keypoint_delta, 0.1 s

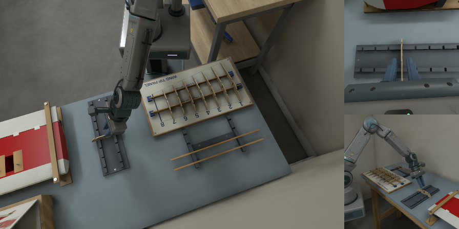R -258 778 246, -51 83 -21, -38 0 92, 20. Base. Camera 853, -1 93 37, 100 1 0

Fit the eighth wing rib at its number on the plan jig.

R493513491495499503497499513 B500500500
